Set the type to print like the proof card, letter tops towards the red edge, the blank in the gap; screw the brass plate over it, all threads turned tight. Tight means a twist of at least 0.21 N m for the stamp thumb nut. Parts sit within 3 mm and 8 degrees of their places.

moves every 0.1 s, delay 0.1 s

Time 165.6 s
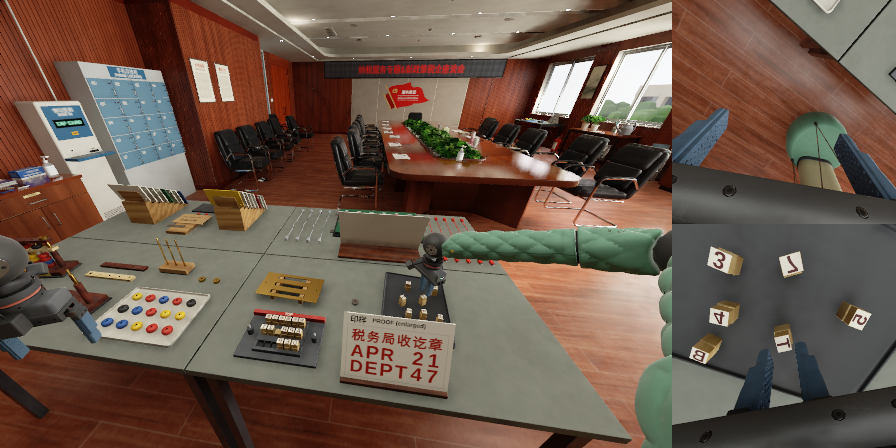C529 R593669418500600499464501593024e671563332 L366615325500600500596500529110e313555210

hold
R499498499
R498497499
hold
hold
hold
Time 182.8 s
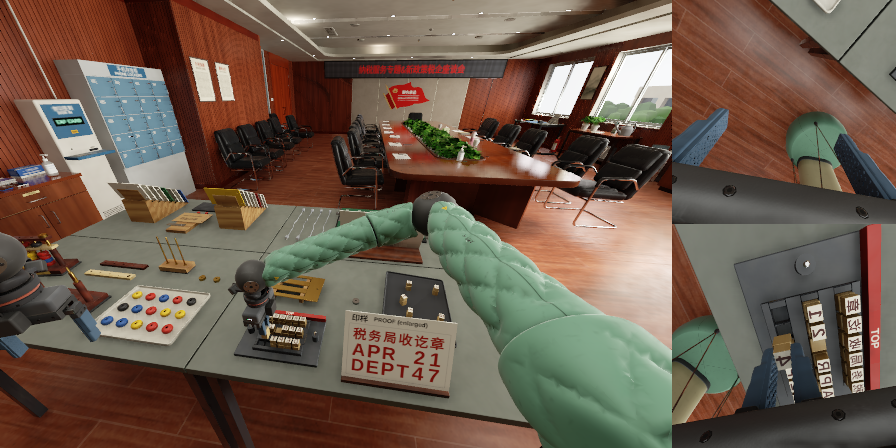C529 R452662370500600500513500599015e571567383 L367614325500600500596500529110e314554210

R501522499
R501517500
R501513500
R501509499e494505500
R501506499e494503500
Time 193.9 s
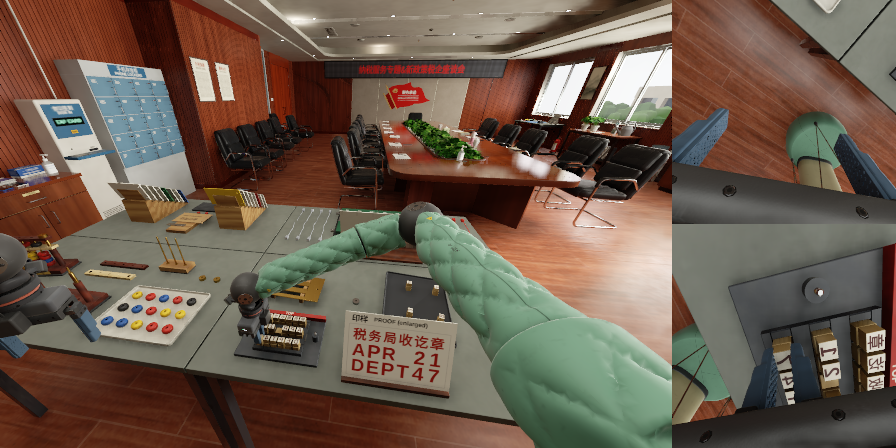C529 R446674371500600500513500599015e564574383 L367614325500600500596500529110e314554210

hold
hold
R501497500
R501491500
R501484499
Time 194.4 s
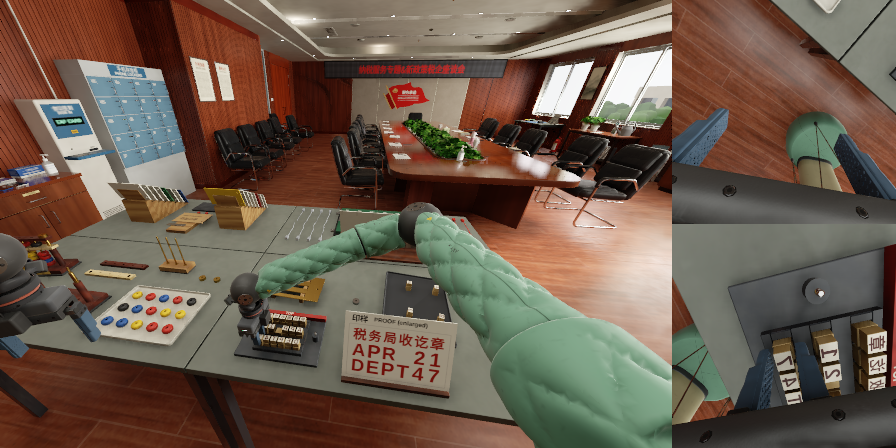C529 R446675371500600500513500599024e564575383 L367614325500600500596500529110e314554210

R501476499
R501471501500500500540e498487501
R504475512500501500500e502486501
R507482526
R509488539500501500500
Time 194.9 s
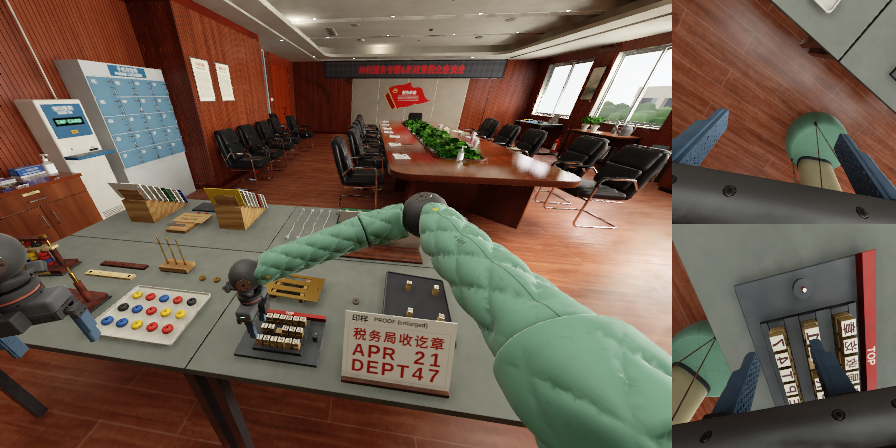C529 R446663375500600500514500599062e566568383 L367614325500600500596500529110e315554210

R511493546500502500500
R511496550
R511498549500501500500
R511499548500502500500
R511499549
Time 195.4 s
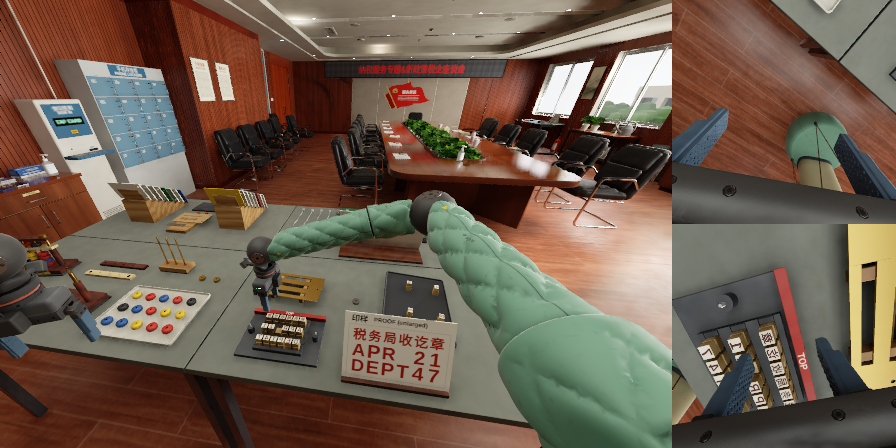C529 R451661399501600500516500599064e571567383 L367614325500600500596500529110e314554209

R511502548501501501500e493506500
R511506547501501501500
R510512539501502500500
R508518530
R504517517
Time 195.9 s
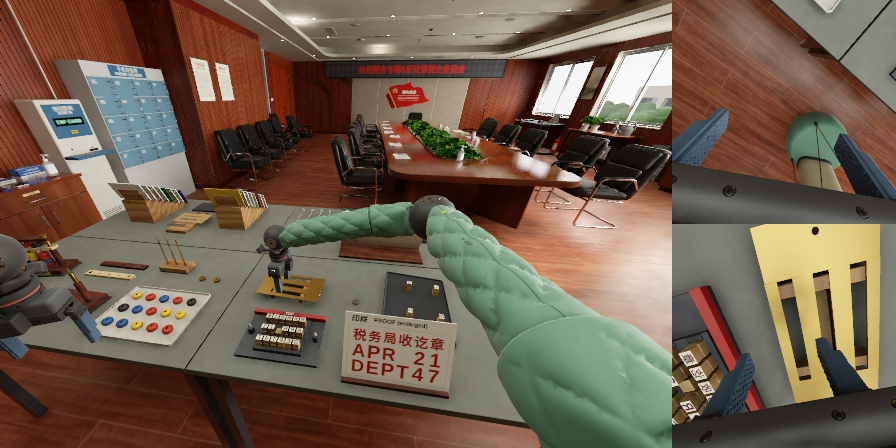C529 R456664421500600500519500598064e571570383 L367615325500600500596500529110e314554209

R502512506
R501505500
hold
hold
hold
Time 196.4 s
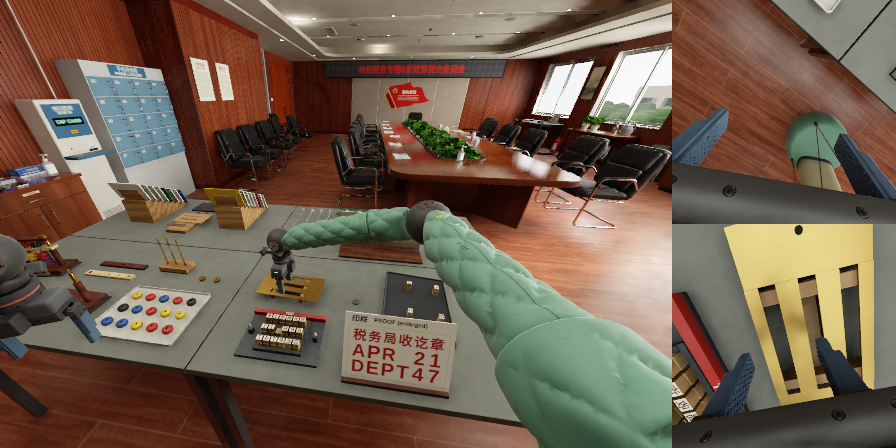C529 R456670426500600500519500598064e569573382 L367615325500600500596500529110e314554209

R501503500
R501508500
R501512499
R500514499
R500514499
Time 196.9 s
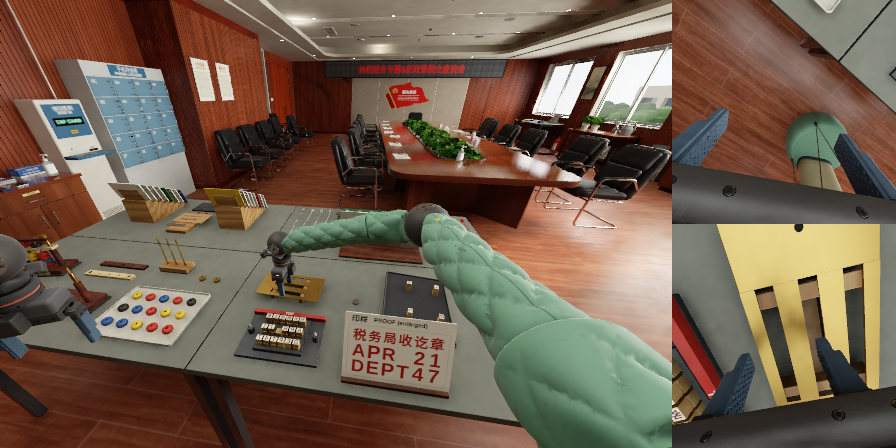C529 R456673426500600500520500598064e568575382 L367615325500600500596500529110e314554209

R501511499
R502506500
R502503499
hold
hold
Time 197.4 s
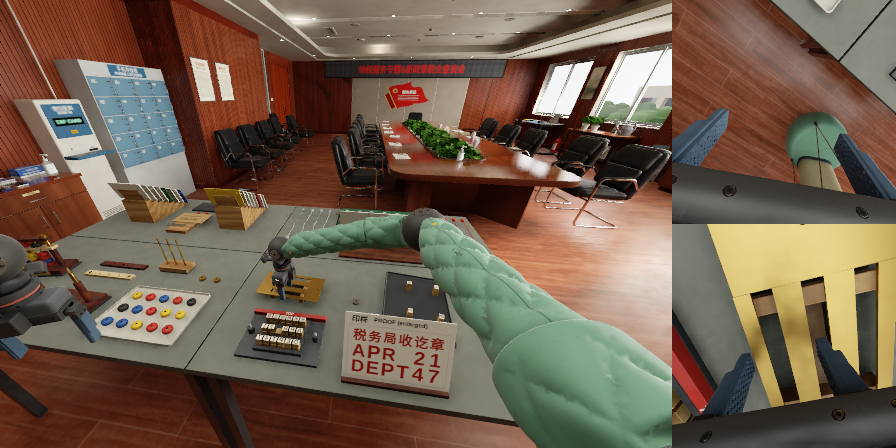C529 R456679426500600500519500598064e567579382 L367615325500600500596500529110e314554209

R501499500500500500460
R501499500500500500460
R501499499500500500460
R501498499500500500490
R501497499500500500490
R501493499500500500490
R501487499
